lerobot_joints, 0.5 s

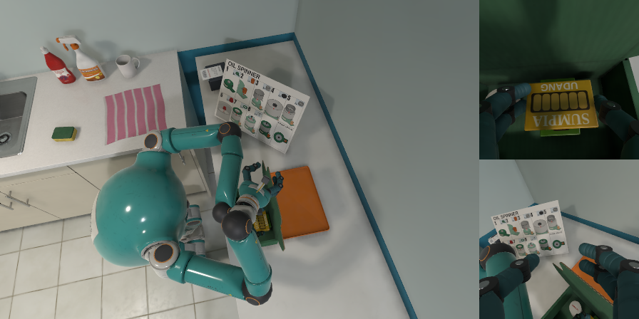R joints 118 56 -6 107 90 -97 129, 477 -79 389, 51 73 -46, 73 -65 -22, 48, tips 0 -33 146, 12 32 146, -12 32 147. L joints 142 21 -78 101 -104 96 12, 453 -140 71, 57 0 -82, -11 -99 -7, 76, tips 0 49 145, 12 -42 147, -12 -45 147. Torso joints 321. Base. Camera 361 -421 1164, 5 46 -89, 98 -19 -4
{"right_j1.pos": 117.9, "right_j2.pos": 56.1, "right_j3.pos": -6.4, "right_j4.pos": 107.4, "right_j5.pos": 89.8, "right_j6.pos": -97.3, "right_j7.pos": 129.0, "right_grip.pos": 38, "right_thumb_x.pos": 0.0, "right_thumb_y.pos": -33.1, "right_thumb_z.pos": 145.5, "right_index_x.pos": 11.5, "right_index_y.pos": 31.9, "right_index_z.pos": 146.4, "right_middle_x.pos": -11.5, "right_middle_y.pos": 32.3, "right_middle_z.pos": 146.9, "left_j1.pos": 141.6, "left_j2.pos": 21.1, "left_j3.pos": -78.3, "left_j4.pos": 101.1, "left_j5.pos": -104.2, "left_j6.pos": 96.0, "left_j7.pos": 12.0, "left_grip.pos": 60, "left_thumb_x.pos": 0.0, "left_thumb_y.pos": 49.1, "left_thumb_z.pos": 145.2, "left_index_x.pos": 11.5, "left_index_y.pos": -41.9, "left_index_z.pos": 146.6, "left_middle_x.pos": -11.5, "left_middle_y.pos": -45.3, "left_middle_z.pos": 146.8, "t1.pos": 321.4, "forward.pos": 0.0, "left.pos": 0.0, "turn_left.pos": 0.0}

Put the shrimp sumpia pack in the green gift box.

{"right_j1.pos": 117.9, "right_j2.pos": 56.1, "right_j3.pos": -6.4, "right_j4.pos": 107.4, "right_j5.pos": 89.8, "right_j6.pos": -97.3, "right_j7.pos": 128.9, "right_grip.pos": 38, "right_thumb_x.pos": 0.0, "right_thumb_y.pos": -33.6, "right_thumb_z.pos": 145.5, "right_index_x.pos": 11.5, "right_index_y.pos": 31.7, "right_index_z.pos": 147.2, "right_middle_x.pos": -11.5, "right_middle_y.pos": 33.1, "right_middle_z.pos": 146.5, "left_j1.pos": 140.6, "left_j2.pos": 20.8, "left_j3.pos": -79.2, "left_j4.pos": 101.5, "left_j5.pos": -105.3, "left_j6.pos": 95.3, "left_j7.pos": 12.8, "left_grip.pos": 48, "left_thumb_x.pos": 0.0, "left_thumb_y.pos": 46.1, "left_thumb_z.pos": 145.2, "left_index_x.pos": 11.5, "left_index_y.pos": -41.1, "left_index_z.pos": 146.6, "left_middle_x.pos": -11.5, "left_middle_y.pos": -41.3, "left_middle_z.pos": 146.9, "t1.pos": 321.4, "forward.pos": 0.0, "left.pos": -0.1, "turn_left.pos": 0.0}
